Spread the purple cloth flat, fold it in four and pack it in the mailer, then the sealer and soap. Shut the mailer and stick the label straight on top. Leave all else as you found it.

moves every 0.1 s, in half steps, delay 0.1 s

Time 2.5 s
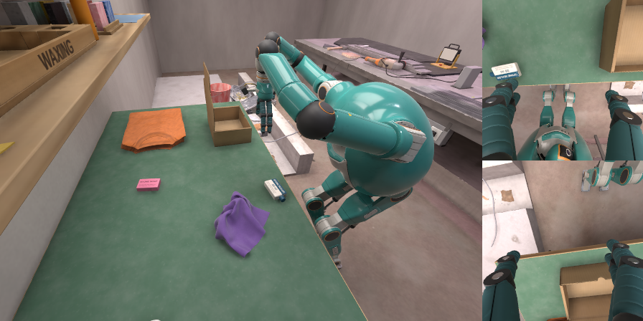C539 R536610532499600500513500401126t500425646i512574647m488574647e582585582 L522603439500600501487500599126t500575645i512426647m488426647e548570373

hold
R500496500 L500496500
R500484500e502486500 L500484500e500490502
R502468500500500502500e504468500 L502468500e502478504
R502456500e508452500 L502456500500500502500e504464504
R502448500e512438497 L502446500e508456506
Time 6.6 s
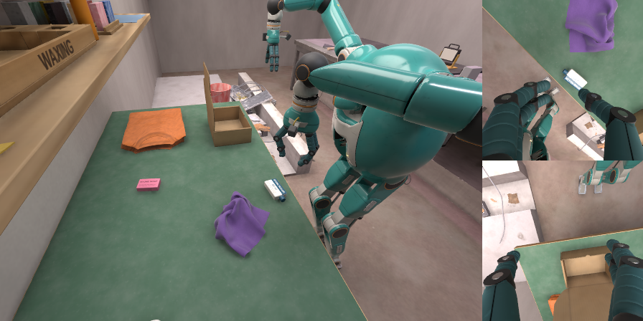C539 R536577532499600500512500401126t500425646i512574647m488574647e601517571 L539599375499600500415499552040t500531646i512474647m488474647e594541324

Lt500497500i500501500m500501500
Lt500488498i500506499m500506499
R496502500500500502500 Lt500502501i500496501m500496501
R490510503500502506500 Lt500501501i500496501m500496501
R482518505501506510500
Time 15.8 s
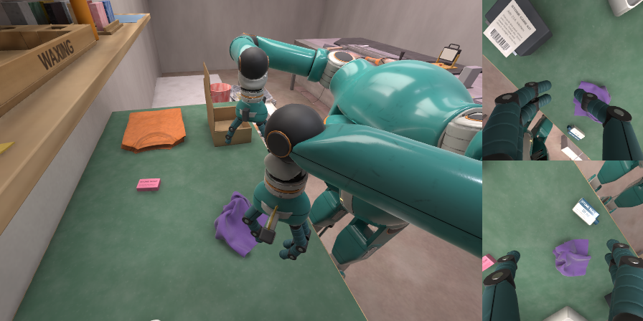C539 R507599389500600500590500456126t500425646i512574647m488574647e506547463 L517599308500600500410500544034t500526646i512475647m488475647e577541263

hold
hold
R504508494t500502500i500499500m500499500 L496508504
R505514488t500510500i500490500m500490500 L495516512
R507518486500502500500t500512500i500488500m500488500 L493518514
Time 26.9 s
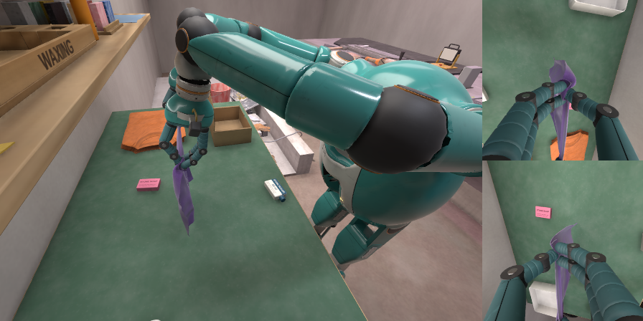C539 R459579392476597495594524522000t500485644i512497645m488497645e507538459 L470579346477597495405476478000t500511645i512498646m488498646e541535302

hold
hold
hold
hold
hold
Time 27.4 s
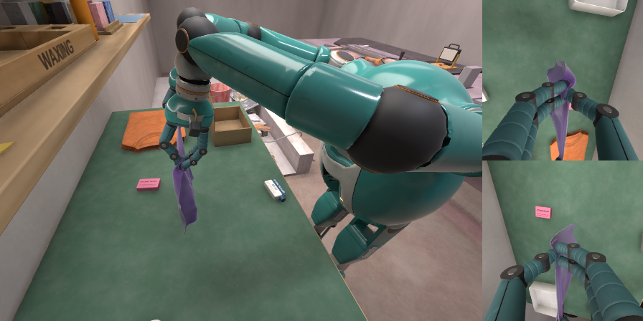C539 R459579392476597495594524522000t500485644i512497645m488497645e507538459 L470579346476597495405476478000t500511645i512498646m488498646e541535302

hold
hold
hold
hold
hold
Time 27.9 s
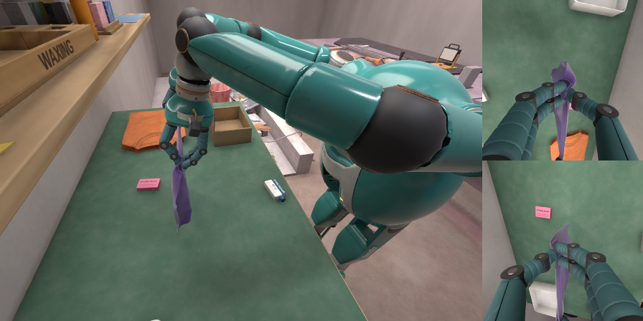C539 R459579392476597495594524522000t500485644i512497645m488497645e507538459 L470579346476597495405476478000t500511645i512498646m488498646e541535302

hold
hold
hold
hold
hold
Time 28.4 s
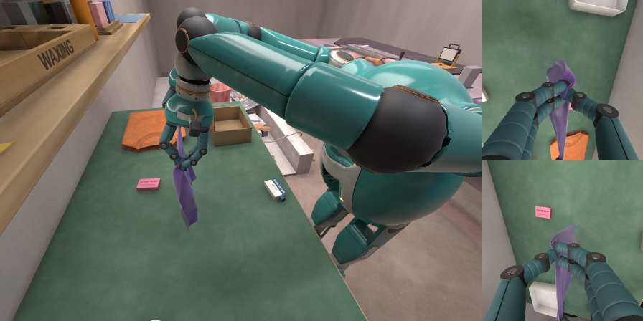C539 R459579392476597495594524522000t500485644i512497645m488497645e507538459 L470579346476597495405476478000t500511645i512498646m488498646e541535302

hold
hold
hold
hold
hold
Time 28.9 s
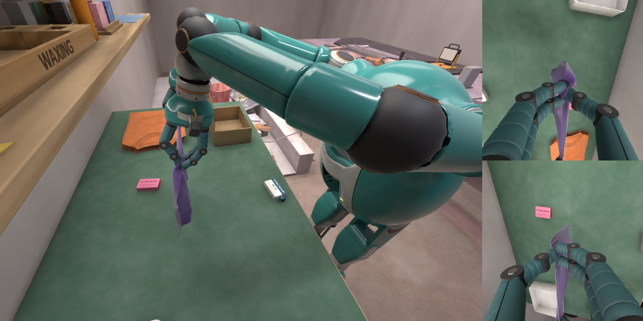C539 R459579392476597495594524522000t500485644i512497645m488497645e507538459 L470579346476597495405476478000t500511645i512498646m488498646e541535302

hold
hold
hold
hold
hold
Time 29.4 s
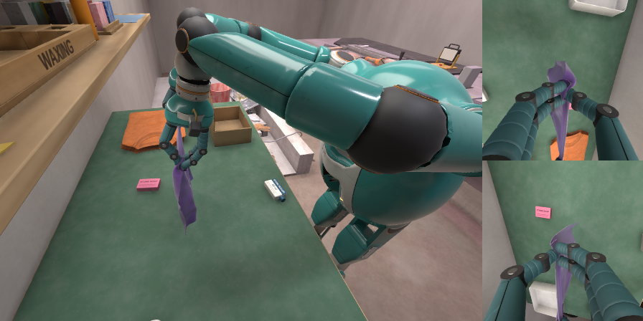C539 R459579392476597495594524522000t500485644i512497645m488497645e507538459 L470579346476597495405476478000t500511645i512498646m488498646e541535302

hold
hold
hold
R488522499 L488520497
R480542495 L480542493
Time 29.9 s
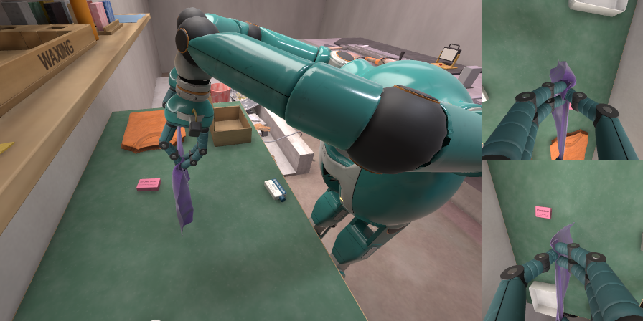C539 R459579392476597495594524522000t500485644i512497645m488497645e507539459 L470579346477597495405476478000t500511645i512498646m488498646e541535302

R492556498500500496500 L494556496500500496500
R514556505502500494500 L516556503500500494500
R539558512503500490500 L539558510501500490500
R555558515503500488500 L555560511503500488500
R561562517503500488500 L559562513503500488500e511520473
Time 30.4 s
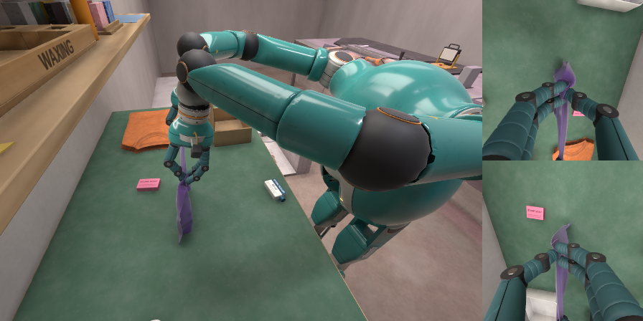C539 R461593393481598496595520523000t500485644i512497645m488497645e506545461 L472593346481598495404480478000t500511645i512498646m488498646e540542300

R561564517503502488500 L561564515503500488500
R561562517503502486500 L561564515503500486500
R561564519503500486500 L561564513503500486500
R561562519503500486500 L561562515503500488500
R561562517503500486500 L563562515503500488500
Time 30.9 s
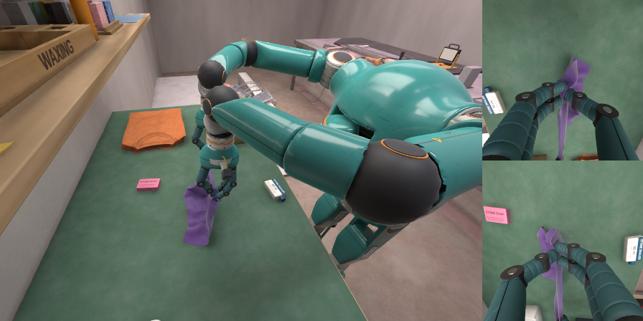C539 R478610397492600499597508523000t500485644i512497645m488497645e506552468 L489610350492600498403492477000t500511645i512498646m488498646e542548294

R561562517503500486500 L563564513503500486500
R561560517503500486500 L561562513503500486500
R561560517503500486500e503524514 L561562515503500484500
R561558517505500484500 L561558515505500484500
R557548517507502480500 L559550513505500480500
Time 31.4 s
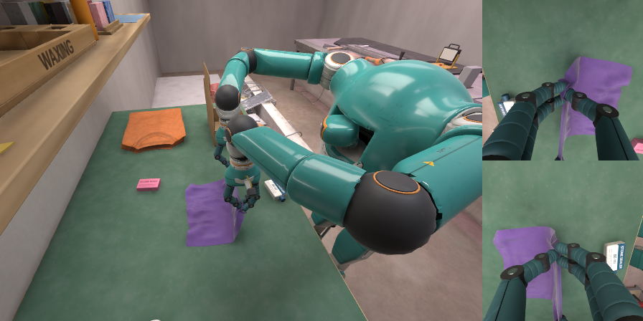C539 R494626400504600501597496523000t500485644i512497645m488497645e507560472 L505626354504600501403504477000t500511645i512498646m488498646e543557291

R553538513507502476500 L553538511505500476500
R547530513506500472500 L547530509506500472500
R541526512506500472500 L541528510508500471500
R531530508507500476500 L530530506507500476500
R518534507505500482500 L520534503503500482500
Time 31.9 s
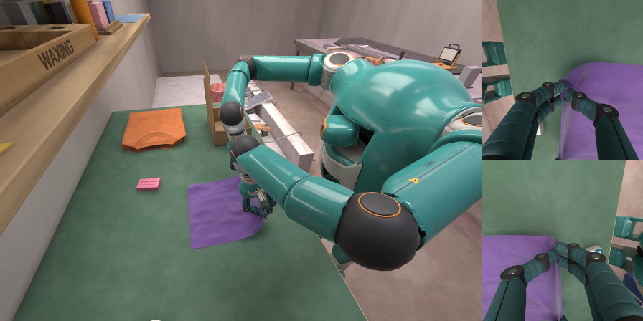C539 R508636404526596506594473522000t500485644i512497645m488497645e507567472 L519636357526596506406527478000t500511645i512498646m488498646e543566291

R508534504503500488500 L510536501503500488500
R500532500502500492500 L502534500502500492500
R498522500502500496500 L500522498
L500508498
hold
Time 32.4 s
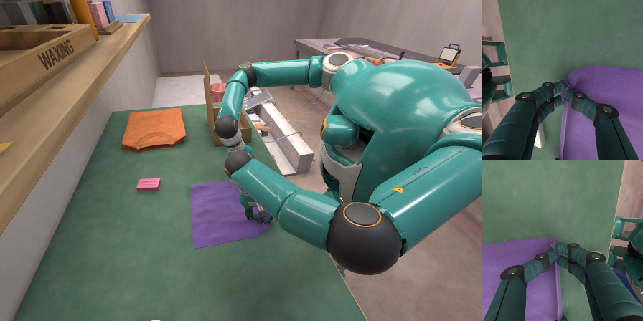C539 R511644404537593509590462521000t500485644i512497645m488497645e507573469 L522644358536593508410537479000t500510645i512498646m488498646e542572293

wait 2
Lm500510495
Rt500507498i500499499m500499499 Lt500492496i500504497m500503497
Rt500499500i500513501m500513501 Lt500502499i500492500m500491500
Rt500494502i500522502m500521502 Lt500510500i500484500m500483500
Rt500493502i500522502m500522502 Lt500512501i500483501m500482501
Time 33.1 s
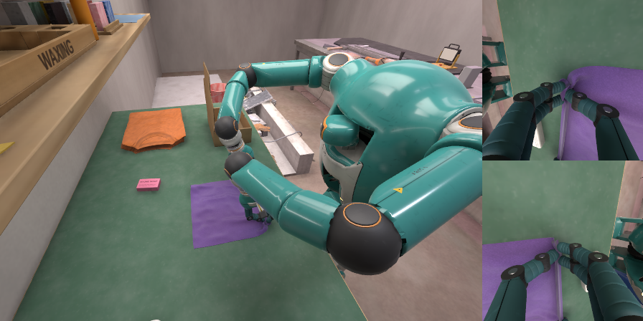C539 R511644405536593509590463521000t500485644i512503645m488503645e507573469 L522644357536593508410537479000t500511644i512494646m488494646e542572293

Ri500514501m500514501 Lm500488501
Ri500506500m500506500 Lt500504501i500494501
Lm500499500
R500498500 L498498500
R494482498498500502500 L494482500500500502500
R486464497498500506500 L486464499498500506500
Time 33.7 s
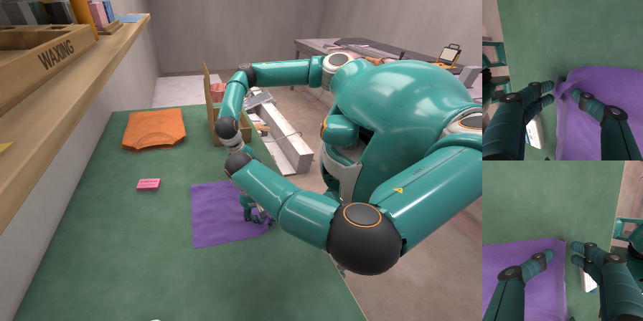C539 R511644405536593509590463521024t500479646i512520646m488520646e507573469 L522644357536593508410537479025t500522646i512480647m488480647e542572293

R476452493497500512500 L476450493497500512500
R468444492495500516500 L467444490497500516500
R459436490495500522500 L459436488495500520500e500446496
R453432487493500526500 L453430489493500524500
R449428487493500526500 L447426489494500528500
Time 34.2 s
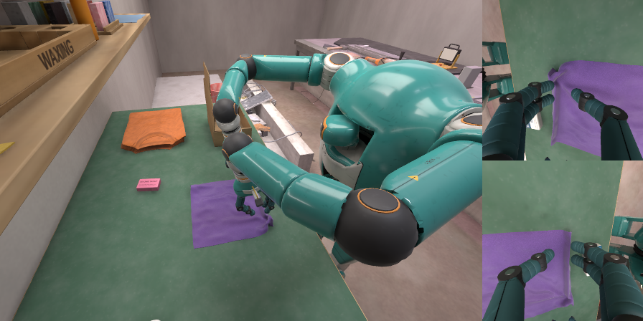C539 R503631403524597506594476522024t500479646i512520646m488520646e506564471 L514631356524597506406525478025t500522646i512480647m488480647e542562292

R449430487493500526500 L449428489494500528500
R457440490493500524500 L457440488493500522500
R469456492495500518500 L469456492495500518500
R484476495 L484476497
L494492498
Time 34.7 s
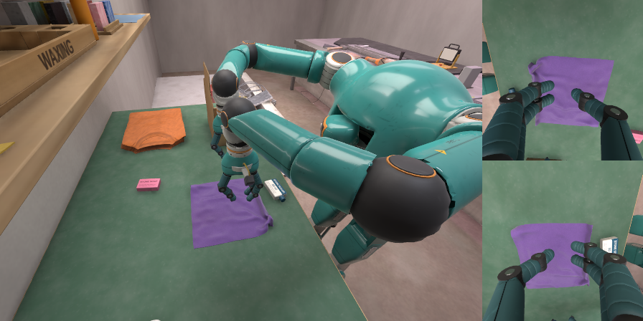C539 R490614400501600500597499523024t500479646i512520646m488520646e507554472 L501614353501600500403501477025t500522646i512480647m488480647e543550291

R498500500
R500500500500500502500
R500500500
hold
R502506500t500498500i500502500m500502500 L502506500t500501500i500498500m500498500
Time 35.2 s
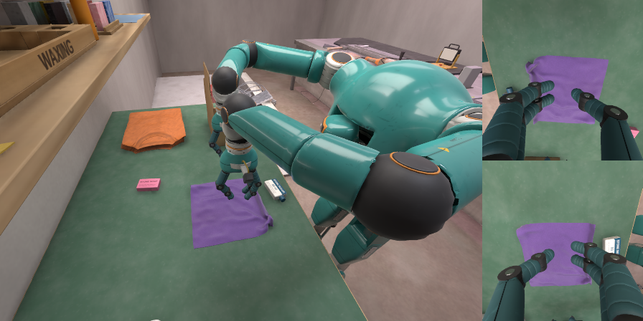C539 R490613400500600500597500523024t500479646i512520646m488520646e507553472 L501613353500600500403500477025t500522646i512480647m488480647e543549291

R508528500 L508528502
R516554501e500520502 L514554503
R522578501e498532502 L522576505
R526588501e498542502 L524586507
R530592502e500548500 L526592507
